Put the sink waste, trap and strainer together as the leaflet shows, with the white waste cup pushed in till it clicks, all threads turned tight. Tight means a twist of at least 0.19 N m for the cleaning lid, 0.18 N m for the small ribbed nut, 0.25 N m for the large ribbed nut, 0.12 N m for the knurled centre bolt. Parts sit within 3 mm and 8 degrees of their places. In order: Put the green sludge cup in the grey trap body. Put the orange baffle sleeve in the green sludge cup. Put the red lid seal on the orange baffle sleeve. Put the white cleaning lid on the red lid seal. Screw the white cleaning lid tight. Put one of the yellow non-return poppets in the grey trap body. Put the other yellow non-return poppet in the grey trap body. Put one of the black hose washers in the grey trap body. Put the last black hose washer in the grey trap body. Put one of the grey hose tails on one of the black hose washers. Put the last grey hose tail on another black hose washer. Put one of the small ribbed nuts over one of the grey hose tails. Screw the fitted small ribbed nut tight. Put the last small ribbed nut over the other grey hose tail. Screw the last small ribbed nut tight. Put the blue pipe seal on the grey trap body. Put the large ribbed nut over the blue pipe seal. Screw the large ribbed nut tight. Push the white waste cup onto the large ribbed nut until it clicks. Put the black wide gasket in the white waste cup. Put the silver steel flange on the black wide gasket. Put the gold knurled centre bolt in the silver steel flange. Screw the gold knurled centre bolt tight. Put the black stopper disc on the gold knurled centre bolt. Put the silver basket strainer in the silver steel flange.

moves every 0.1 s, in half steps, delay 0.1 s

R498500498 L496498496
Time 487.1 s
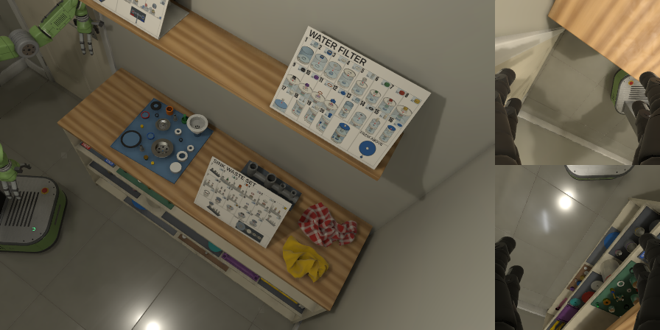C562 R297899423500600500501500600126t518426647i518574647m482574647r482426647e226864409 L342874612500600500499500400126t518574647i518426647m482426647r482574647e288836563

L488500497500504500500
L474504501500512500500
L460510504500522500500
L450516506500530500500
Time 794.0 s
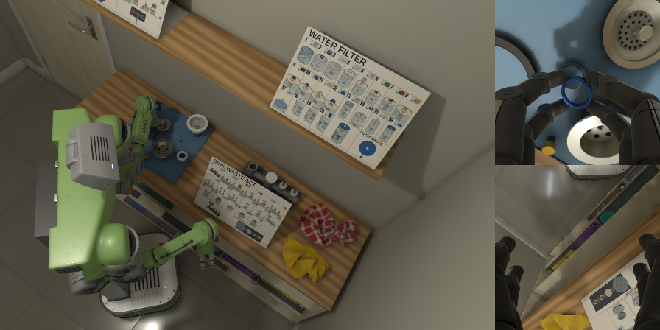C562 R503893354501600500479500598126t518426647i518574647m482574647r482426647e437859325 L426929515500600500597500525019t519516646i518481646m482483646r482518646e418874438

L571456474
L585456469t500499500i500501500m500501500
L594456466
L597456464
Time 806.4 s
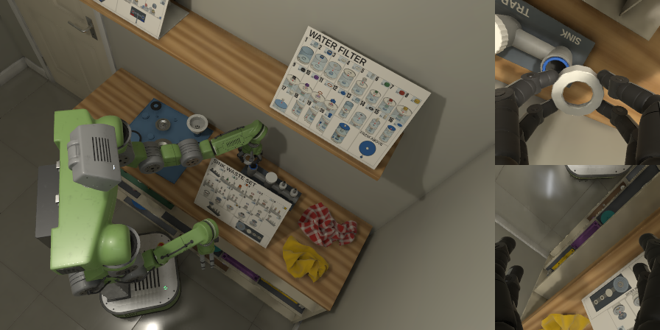C562 R503893353501600500479500598126t518426647i518574647m482574647r482426647e436859325 L553907471497600500400497504039t519527646i518472646m482471646r482529646e483851445

L521524491500480494500
L507518496499488496500
hold
Lt499485495i501524492m501525492r501473491
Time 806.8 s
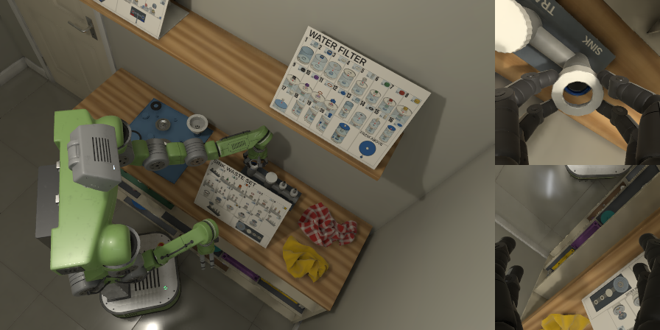C562 R503893353501600500479500598126t518426647i518574647m482574647r482426647e436859325 L558912469499600499400499491039t519527646i518472646m482471646r482529646e485850445

Li501524492m501525492r501473491
Li501524492m501525492r501473491
L498502499i501524492m501525492r501474491
L498508501i501524492m501525492r501474491
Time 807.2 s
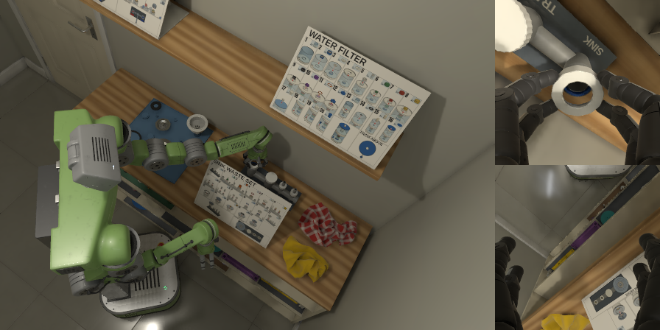C562 R503893353501600500479500598126t518426647i518574647m482574647r482426647e436859325 L558912470500600499400500491039t519527646i518472646m482471646r482529646e485851445

L496514501i501524492m501525492r501474491
L496520501i501524492m501525492r501473491
L496522499i502524492m502525492r502474491
L498516499i502524492m502525492r502474491
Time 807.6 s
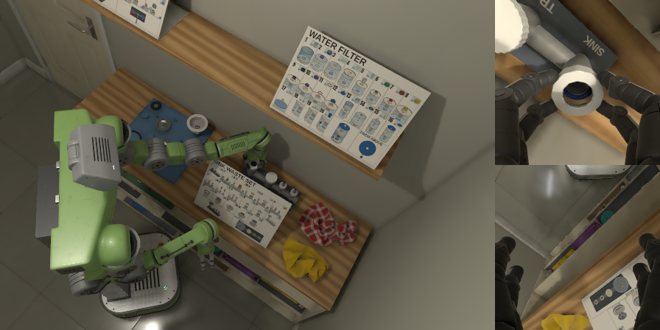C562 R503893353501600500479500598126t518426647i518574647m482574647r482426647e436859325 L558916470500600499400500491039t519527646i518472646m482471646r482529646e485851445

L497510497502506501500i502524492m502525492r502474491
L498504499502518499500i502524491m502525491r502474491
L498502501501526498500i502524492m502525492r502474492
L496500501500528500500i502524492m502525492r502474492
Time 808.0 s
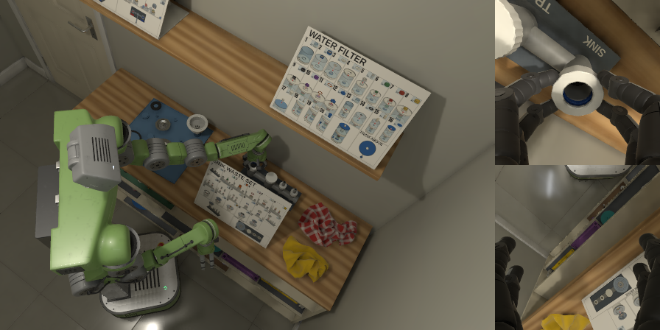C562 R503893353501600500479500598126t518426647i518574647m482574647r482426647e436859325 L558918470500600500400500499039t519527646i518473646m482471646r482529646e485852445

L498502501500528500500i502524492m502525492r502474492
L498502501500526500500i502524492m502525492r502473491
L496500501500526500500i502524492m502525492r502474492
L498502501500526500500i502524492m502525492r502474491
